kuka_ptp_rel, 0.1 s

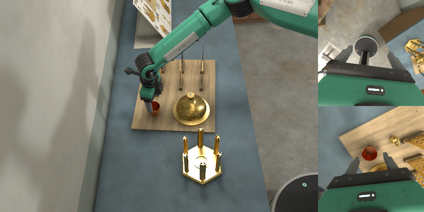R joints 25 85 -54 69 -84 61 -140, 404 -784 81, 0 -1 -100, -86 -50 1, 74. L joints 107 16 -94 102 -74 88 -95, 500 -27 400, 0 0 -100, 0 -100 0, 110. Torso joints 805. Base. Camera 788 -156 1026, -33 -50 -80, -75 65 -10

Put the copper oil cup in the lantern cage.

R: PTP_REL {A1 0.08, A2 -0.43, A3 0.02, A4 -0.37, A5 -0.26, A6 0.01, A7 -0.02}
